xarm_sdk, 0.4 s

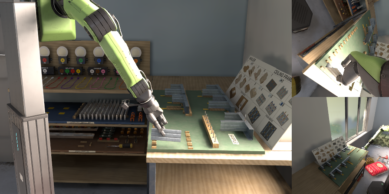R 265 -535 78, 15 -62 -77, 67 64 -38, 0, tips 14 38 124, 23 49 125, 6 50 125, -10 43 56. Base. Camera -503 -1464 579, 57 77 -28, 81 -59 0
arm.set_servo_cartesian([264.8, -534.8, 77.8, -153.6, 30.8, 147.9])
arm.set_gripper_position(0)
arm.move_thumb(14.4, 37.8, 123.6)
arm.move_index(23.2, 49.1, 124.9)
arm.move_middle(5.9, 49.8, 124.5)
arm.move_ring(-10.0, 42.6, 55.9)
base.move(0.0, 0.0, 0.0)

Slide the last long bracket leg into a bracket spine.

arm.set_servo_cartesian([266.6, -535.6, 79.6, -153.6, 31.3, 145.9])
arm.move_thumb(16.9, 57.0, 115.7)
arm.move_index(20.9, 39.8, 121.1)
arm.move_middle(5.2, 41.2, 119.7)
